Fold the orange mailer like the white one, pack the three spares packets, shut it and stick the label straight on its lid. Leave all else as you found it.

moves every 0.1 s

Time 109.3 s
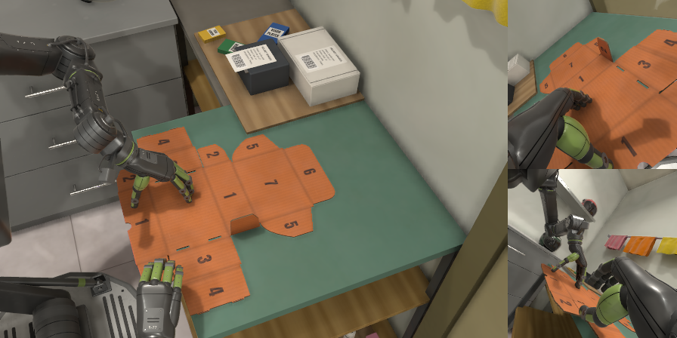C550 R449730372500557582500418557038t515520625i521573626m504573625r488574622l472576609e380717306 L443735425498599488402496481096t515512623i522394624m504393625r487393622l472395602e389694497

R497530511
R496519517
R495506520 L499513501
R495495519
R496485514
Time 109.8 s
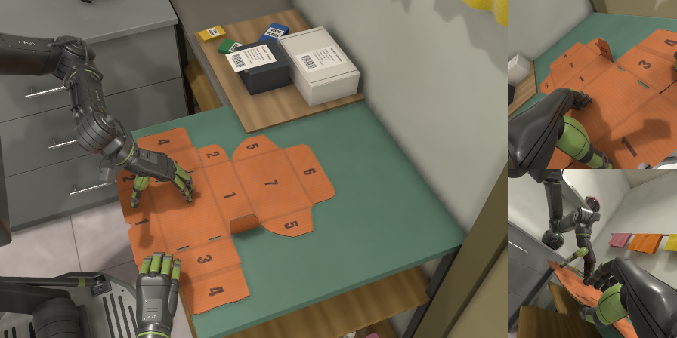C550 R446735380500558582500418558039t515519625i521573626m504573625r488574622l472576609e378719311 L443735425499599488402496481096t515512623i522394624m504394625r487393622l472395602e389695497

R498477509
R498475510t500501499
R496477514t500502499
R493482520t500503499
R492488524t501504499
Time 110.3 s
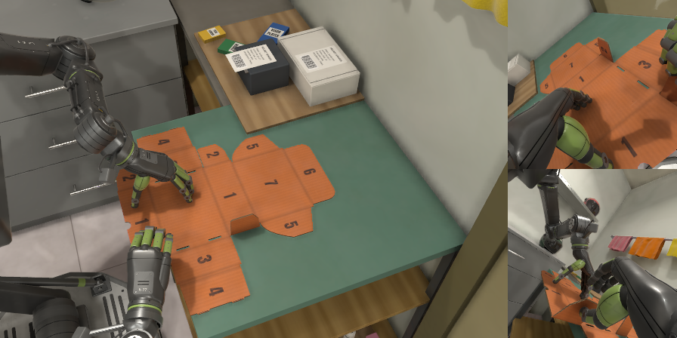C550 R443723388500558582500418558040t514518624i521573626m504573625r488574622l472576609e377719311 L443735425499599488402496481096t515512623i522394624m504394625r487393622l472395602e389695497

R492495525 Lm501494500
R492501526t502504500
R493509524t502504500
R494516521
R496517515
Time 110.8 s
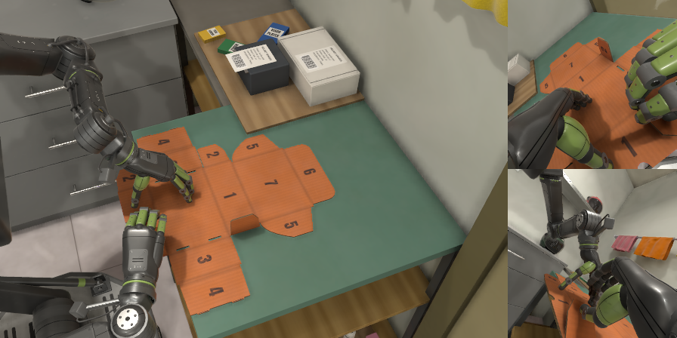C550 R438727401500558582500418558036t515523624i521573626m504573625r488574622l472576609e374721318 L443735425499599488402496481096t515512623i522394624m504393625r487393622l472395602e389695497

R498513509
R501502503
R502490498t500499501
R504476492t500498501
R506468488
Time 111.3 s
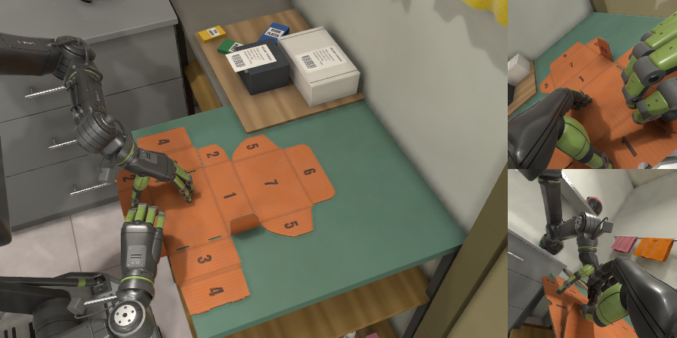C550 R439722400500558582500418558037t515522625i521573626m504573625r488574622l472576609e374721317 L443735425499599488402496481096t515512623i522394624m504393625r487393622l472395602e389695497

R505476491t500498500 Lm500494501
R503490497
hold
hold
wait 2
R502501501t499500500
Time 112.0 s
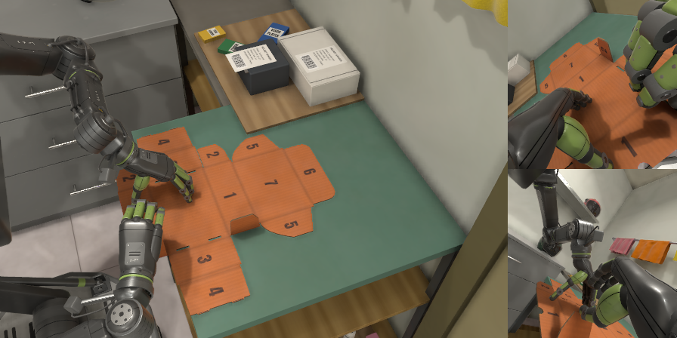C550 R439717398500558582500418558038t515520625i521573626m504573625r488574622l472576609e376721315 L443735425499599488402496481096t515512623i522394624m504394625r487393622l472395602e389695497

R504502501
R504502500
hold
Rt499498500
R502501501
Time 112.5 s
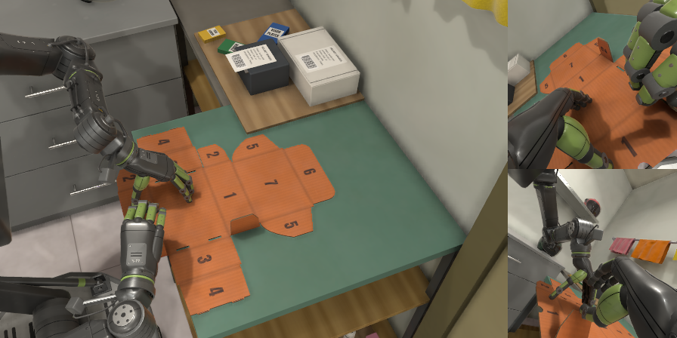C550 R440718398500558582500418558036t515522624i521573626m504573625r488574622l472576609e376721315 L443735425499599488402496481096t515512623i522394624m504393625r487393622l472395602e389695497

Rt499497500
R506494490
R512484473t499496500
R512484472
R507492487t500501500 Lm501494501
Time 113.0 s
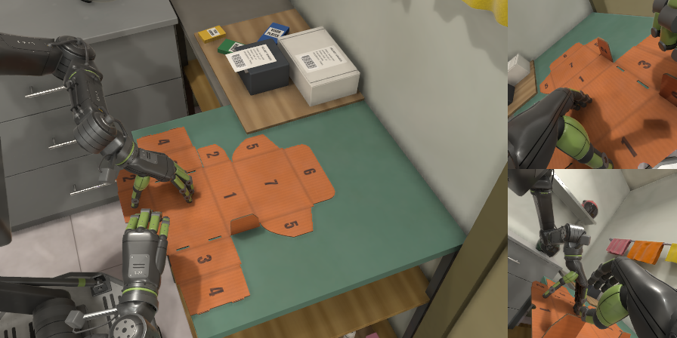C550 R443713388500558582500418558040t514518624i521573626m504573625r488574622l472576609e379719310 L443735425499599488402496481096t515512623i522394624m504394625r487393622l472395602e389695497

hold
hold
Lm501494501
hold
hold
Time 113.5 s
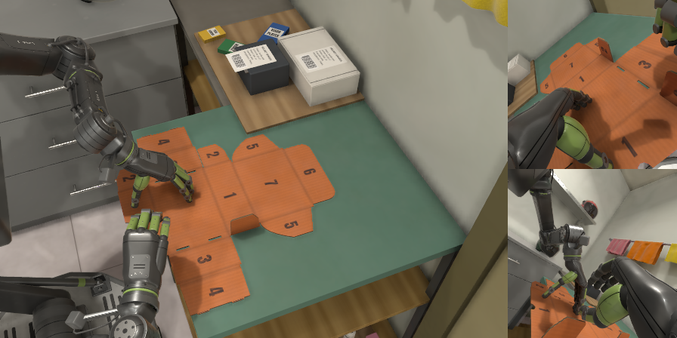C550 R443713389500558582500418558038t515520624i521573626m504573625r488574622l472576609e379719310 L443735425499599488402496481096t515512623i522394624m504394626r487393622l472395602e389695497

R516501497499501512500t500493500i500507500m500507500r500507500l500506500
R531502493499502524500t500481500i500519500m500517500r500518500l500518498 L499511501
R537502491499502529500t501474500i500529499m500527500r500524501l499525494 L500501501
R536502491499502529500t501479500i500522499m500522500r500521500l500519494 L501491498
R534502492499502528500t500486499m500514500r500514499 L507488483
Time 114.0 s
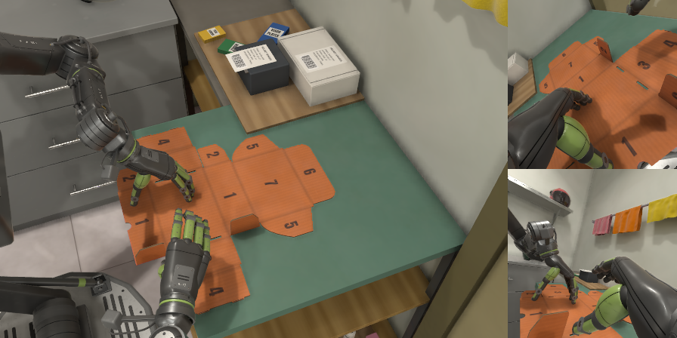C550 R459713384477553582537427558094t515493625i521603625m504601626r487600623l472602604e392718307 L443733424495599487402492481096t515512623i522394624m505388626r487393622l472395602e390694496

R533501492499502528500 L512489466499501502500m499503499e530501472
R533501491498502528500m500502499 L515494457m499505499e532502463
R532502490498502528500 L515498458500501500500e527503462
R532502491499503528500 L509507472500501499500
R532502492499503528500 L502515489500500496500m500501500
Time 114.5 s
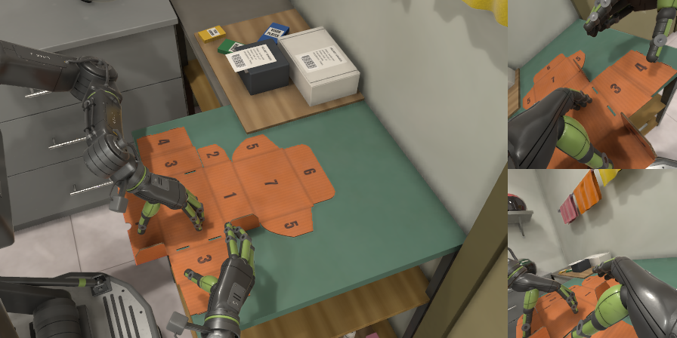C550 R477714379455535582571458556096t515489623i521604625m504604625r487605622l472603603e408714305 L450733405494599487402492482096t515512623i522394624m504393625r487393622l472395602e403695480

R531501493498502527500 L497515499501500490500
R531502492498502527500 L495511501503500484500
R532502491498503528500 L494507500505500483500
R530502492498503526500 L495502499506500483500e497505497
R518501495499501516500 L494500498507500483500
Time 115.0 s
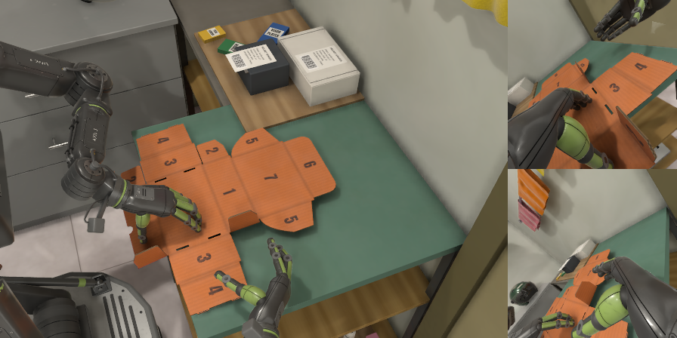C550 R493715374447511584584499554096t515489623i521604625m504604625r487605622l472603603e423708306 L449737405523597495404522483096t515513623i522394624m504394625r487393622l472395602e400700479

L494500499507500483500t501500500
L493500499506500483500
L494500499506500483500
L496500499504500489500t501500500
L498500500
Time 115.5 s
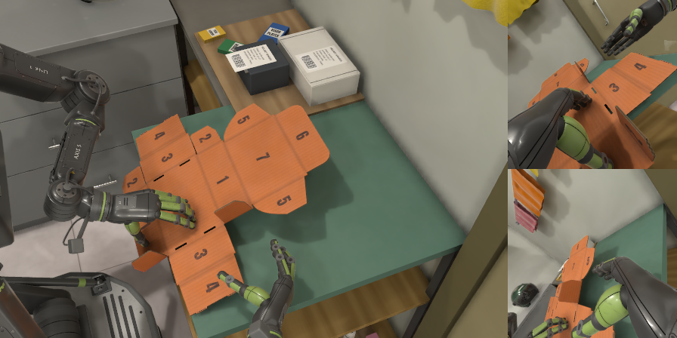C550 R493714374446510584584500554096t515489623i521604625m504604625r487605622l472603603e425708306 L448736405546589504412546487096t514512623i522394624m504393625r487393622l472395602e398703476

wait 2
Lt502500500
Lt502499500
R497498501
R496498501 Lt502497500
Lt502496501
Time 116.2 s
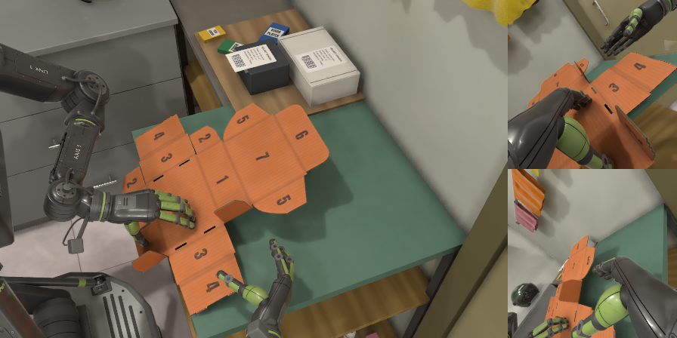C550 R493714374446510584584500554096t515489623i521604625m504604625r487605622l472603603e424708306 L448736405546589504412546487096t515511622i522394624m504393625r487393622l472395602e398703476

Lt502498501
Lt500497501m500502500
Lt500490502i499504501m500504500
R500499503497501505500 Lt500483503i499508502m500506501
R501500510492502514500e504491490 Li499508503
R502502515487503521500 Lt500490503i500503502m500502501
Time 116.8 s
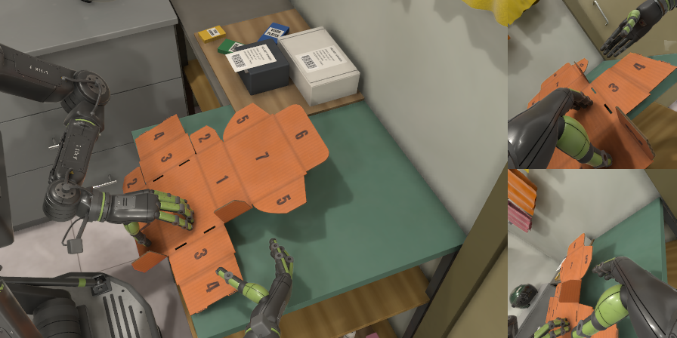C550 R493714376446510584584512552096t515489623i521604625m504604625r487605622l472603603e425706304 L448736404546589504412546487090t515504624i521401626m504397626r487393622l472395602e398703476

R503502517486503524500 Lt500498502i500499500
R503502517486503524500 Lt500501500i500497499m500499500
R502503517485504523500 Lt500504499i500495498
R500503520486503523500 Lt500505499m500497500
R499502524487503522500 Lt500505499i501494499
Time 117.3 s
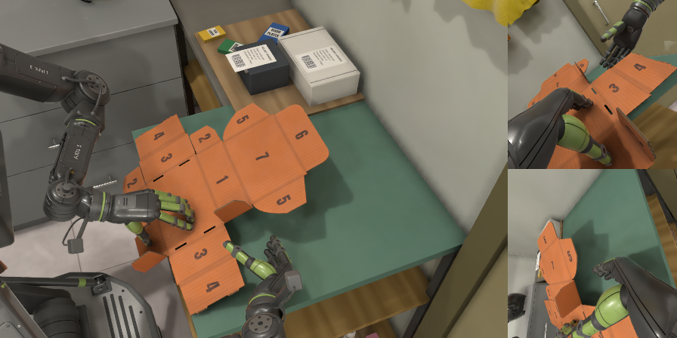C550 R494716385447507585570559539096t515489623i521604625m504604625r487605622l472603603e433699302 L448736404546589504412546487090t515504625i520401626m504396626r487393622l472395602e398703476

R496501527489503517500 Lt500505498m500498499
R492501529493502511500 Lt500505498
R489501531497501507500 Li500498500
R488501531498501504500 Lt500505499i500498500
R489500530498501503500
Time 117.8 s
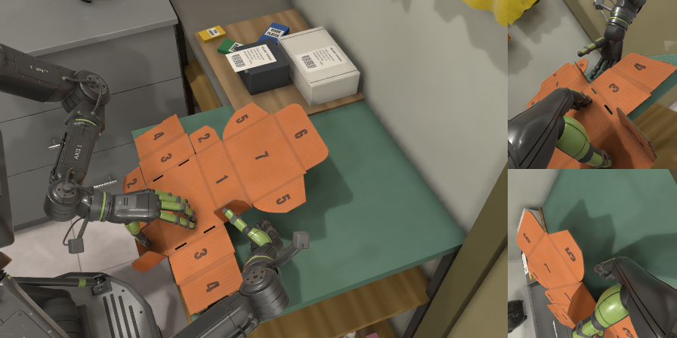C550 R491718401449506586557577529096t515489623i521604625m504604625r487605622l472603603e438699308 L448736405546589504412546487096t515507624i521395624m504395625r487393622l472395602e398703476

R489501530498500504500 L499501501499500501500
R491500525498500503500 L500501502498500505500e502496502
R495499513 L502502503496499511500
L503502503494499516500
L503503502493500517500
